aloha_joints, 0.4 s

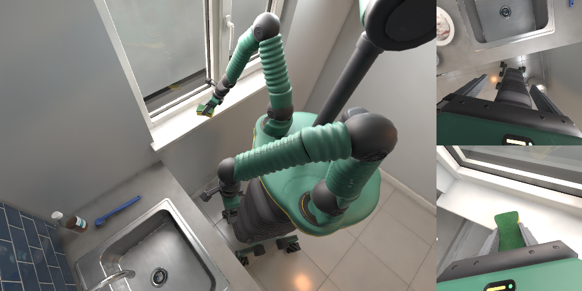R joints 65 21 9 139 -57 -12 31, 333 -499 1153, 43 -24 -87, -49 -87 0, 48. L joints -14 5 4 126 0 49 18, 368 100 1251, 0 0 -100, 0 -100 0, 110. Torso joints 883. Base. Camera 463 349 2010, -14 -56 -82, -97 24 0
[-0.244, 0.094, 0.062, 2.194, -0.007, 0.856, 0.309, 1.00, 1.129, 0.373, 0.155, 2.424, -0.989, -0.216, 0.541, 0.43, 0.883, 0.000, 0.000, 0.000]

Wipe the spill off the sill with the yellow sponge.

[-0.243, 0.092, 0.062, 2.193, -0.007, 0.857, 0.310, 1.00, 1.352, 0.374, 0.074, 2.419, -1.239, -0.276, 0.670, 0.42, 0.883, 0.000, 0.000, 0.000]
